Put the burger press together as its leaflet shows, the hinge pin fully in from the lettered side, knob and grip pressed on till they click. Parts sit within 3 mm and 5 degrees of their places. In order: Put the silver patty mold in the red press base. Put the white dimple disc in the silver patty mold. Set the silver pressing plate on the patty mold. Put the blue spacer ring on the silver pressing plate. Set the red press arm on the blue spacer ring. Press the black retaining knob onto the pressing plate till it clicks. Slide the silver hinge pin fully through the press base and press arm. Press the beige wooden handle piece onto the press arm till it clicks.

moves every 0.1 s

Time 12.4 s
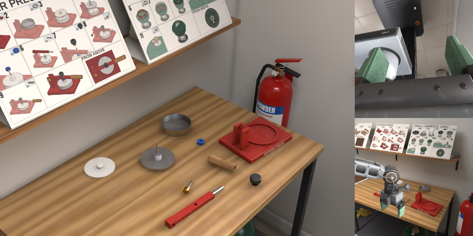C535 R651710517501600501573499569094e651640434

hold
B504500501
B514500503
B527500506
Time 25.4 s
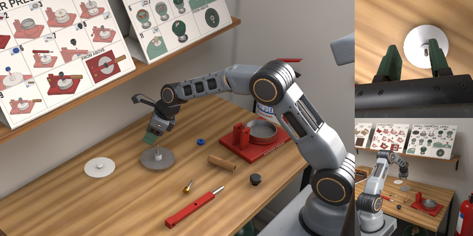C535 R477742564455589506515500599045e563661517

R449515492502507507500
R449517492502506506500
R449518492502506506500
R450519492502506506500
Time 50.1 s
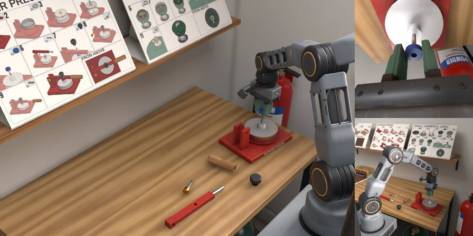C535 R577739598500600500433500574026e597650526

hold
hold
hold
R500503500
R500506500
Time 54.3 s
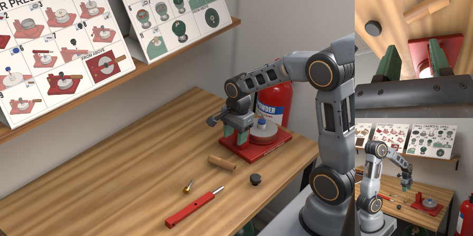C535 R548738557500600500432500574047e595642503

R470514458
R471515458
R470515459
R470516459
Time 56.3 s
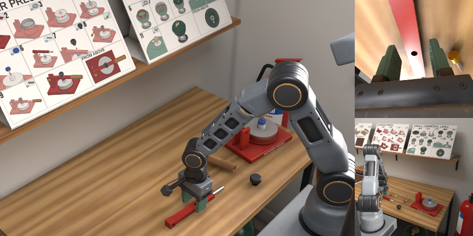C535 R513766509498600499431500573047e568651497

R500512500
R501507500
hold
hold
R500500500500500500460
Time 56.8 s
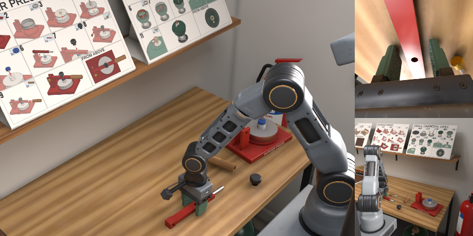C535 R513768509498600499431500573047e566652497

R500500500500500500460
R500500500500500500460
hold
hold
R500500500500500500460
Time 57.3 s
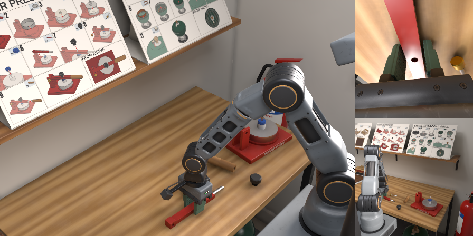C535 R513768509498600499431500573027e566652497

hold
hold
hold
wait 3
R501490502
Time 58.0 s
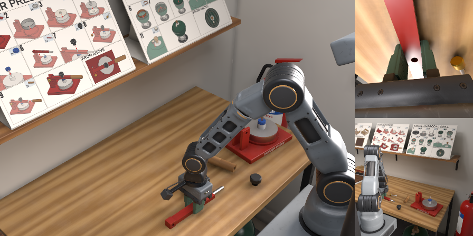C535 R514768509498600499431500572024e566652497

R503481505
R510474515
R518471526
R524472534
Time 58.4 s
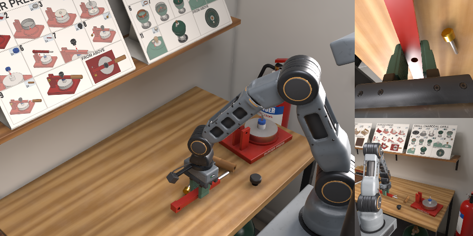C535 R519757517498600499431500573024e575647498

R527475537500501499500
R528478539
R529480540
R529481540501501500500
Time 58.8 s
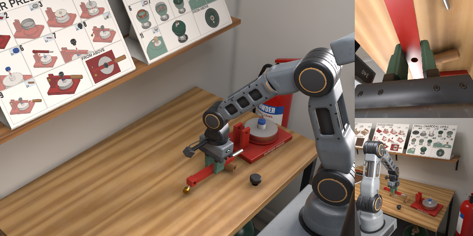C535 R530748532499600498432500573024e586643500

R529482541
R529483541501501499500
R529484542
R530486542
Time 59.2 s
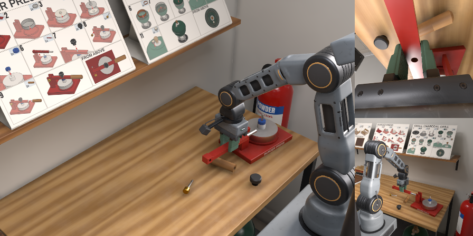C535 R542741550499600499433500574024e593642502

R530487543500501500500
R530488543
R530489543501501499500
R530490543
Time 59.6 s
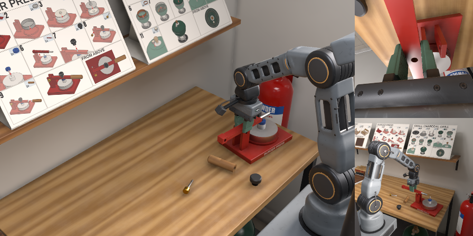C535 R557735571500600500434500575024e596643507

R530492543501501499500
R530495544
R530498543
R527504539
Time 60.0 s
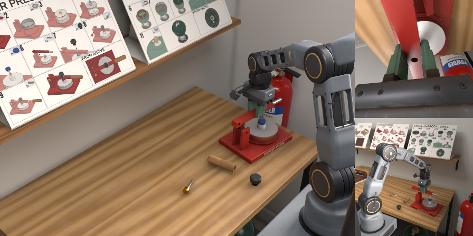C535 R569734587500600500435500576024e597645517

R522509533501501500500
R514513522
R507513511
R503508504
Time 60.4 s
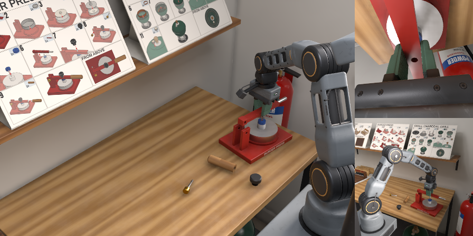C535 R576739597500600500435500576024e597649525

hold
R500500500
hold
R499500500
R500502500
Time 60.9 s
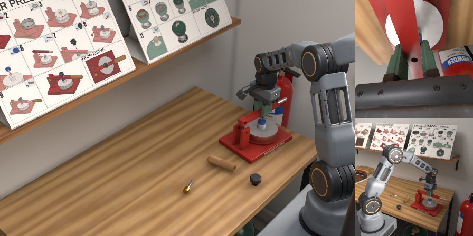C535 R576740597500600501435500576024e597650525

R500505500
R500507500
R500507500
R500508500
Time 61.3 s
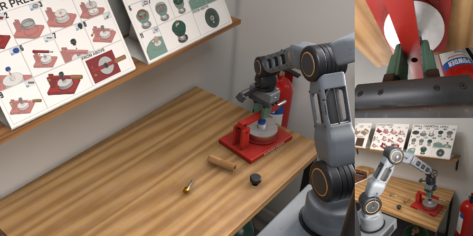C535 R576743598500600501435500576024e597650526

R500510500
R500511500
R500510500
R500508500
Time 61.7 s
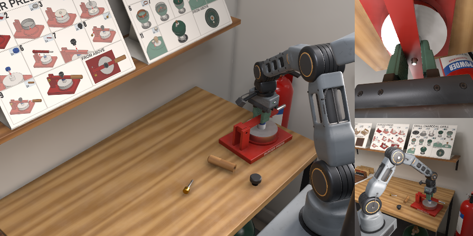C535 R576748598500600501435500576024e596652528

R500505500
hold
hold
R500501500500500500515
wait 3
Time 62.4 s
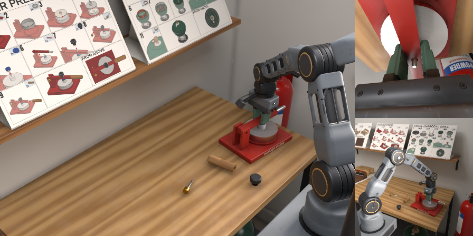C535 R576748598500600501435500576024e596652529

hold
hold
hold
hold
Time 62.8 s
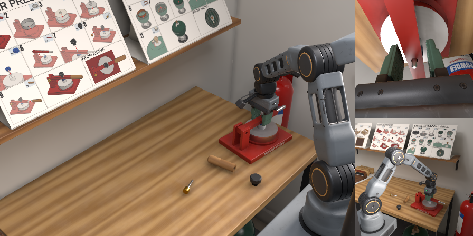C535 R576749598500600501435500576039e596652529

R500495500
R500486500
R499477497500502500500
R498472492500507499500
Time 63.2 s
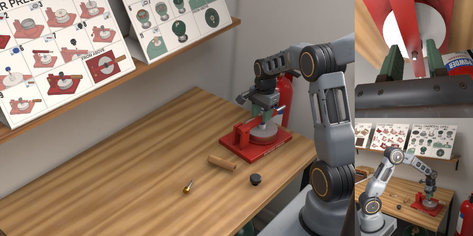C535 R576743597500600501436500577039e597650526

R497474483500513499523
R495482472501518498500
R493490466501521498500
R492497464500522498500
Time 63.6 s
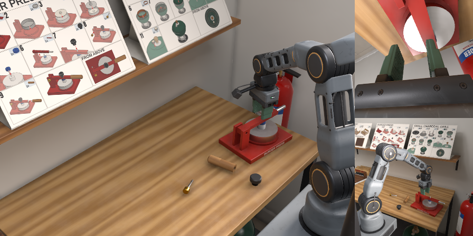C535 R574735588502600502454500589039e598645515

R493503465500522498500
R494506466500522498500
R494507467500522498500
R493508468500522498500
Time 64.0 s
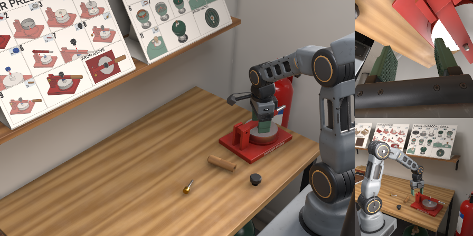C535 R571736573505600501485500599062e599642506

R493510469499522497500
R494511469499522497500
R494513469499523498500
R494514469499523498500
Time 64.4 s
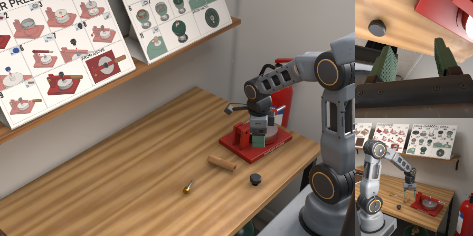C535 R568742557509600498523500597062e600641501

R494516469499522498500
R494519469499522498500
R494521471499521499500
R495524474499520499500
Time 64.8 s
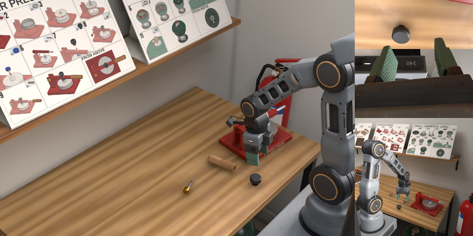C535 R565750544510599493554500584062e598641500

R497523481499516499500
R498520489499509499500
R499513495499504500500
hold
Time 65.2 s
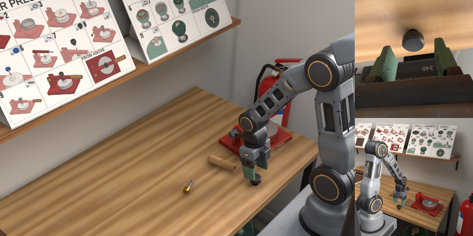C535 R564758538510599490567500575062e594642504

hold
R500500500500500500500
hold
hold
R501509500
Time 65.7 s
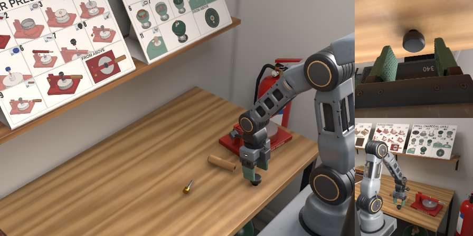C535 R564759538510599490567500574062e594642504

R501518499
R501519499
R501514499
R501508499
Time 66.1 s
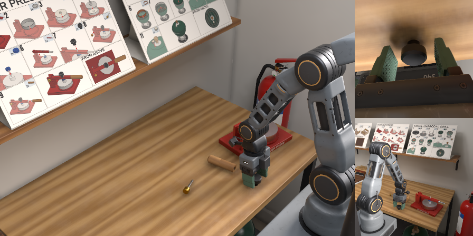C535 R565766537510599490567500574062e589644509

hold
hold
R500499500500500500460
R500500500500500500460
R500500500500500500460
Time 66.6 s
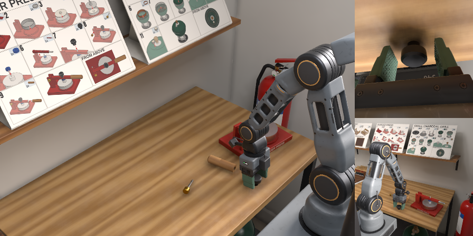C535 R565766537510599490567500574062e589644509

hold
R500500500500500500460
R500500500500500500460
R500500500500500500463
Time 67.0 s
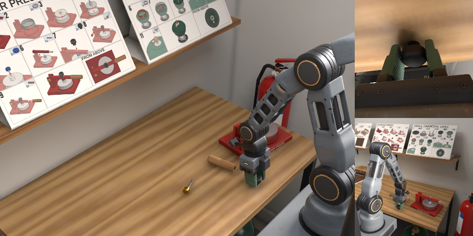C535 R565766537510599490567500574036e589644509

hold
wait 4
R500490501500501500500
R501479504500502500500
R503469513501506500500
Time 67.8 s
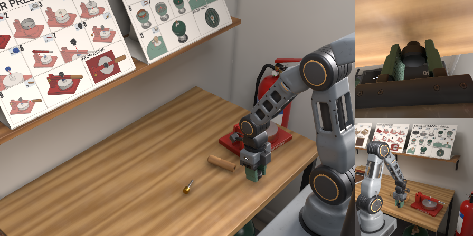C535 R565760539510599490569500573036e592643506

R505464523500510500500
R506465534500512500500
R508469541500513499500
R509473545500514499500
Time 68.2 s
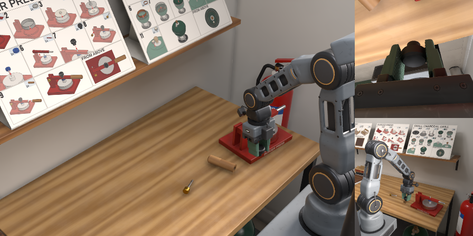C535 R568745554508599489581500558036e598641504

R510476547500515500500
R510479548500515500500
R510482549500515500500
R510486551501514499500
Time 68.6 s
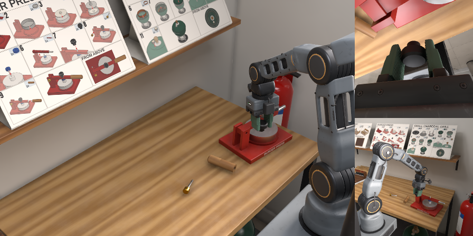C535 R572737576505599487592500538036e598644513

R510489551501514499500
R509493547500512500500
R508498540500509500500
R505505528501506500500
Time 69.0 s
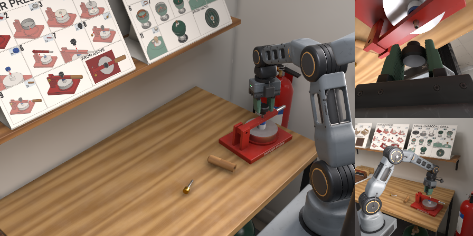C535 R576734595503599486597500523036e597650526

R503509517501503500500
R501506507
R500502502
hold
hold
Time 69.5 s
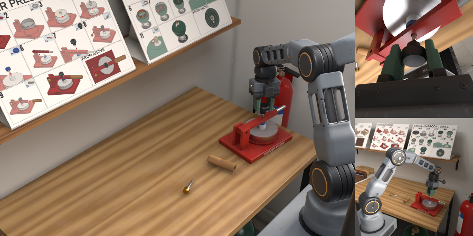C535 R577737598503599486598500521036e596653530

R501503501
R501506502
R501507502
R500507501
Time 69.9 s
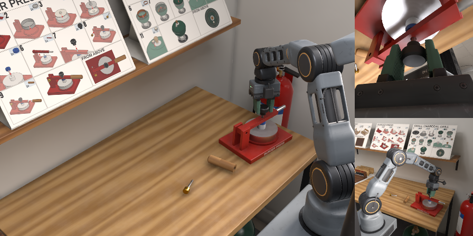C535 R577739598503599486598500521036e596653531

R500507500
R500508500
R500509500
R500509500
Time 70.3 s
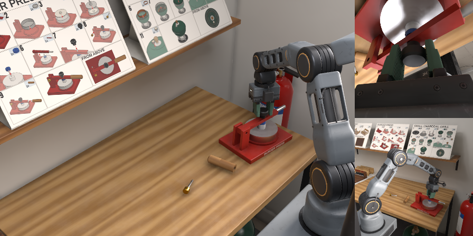C535 R577742598503599486598500521036e596654532

R500510500
R500512500
R500514500
R500514500
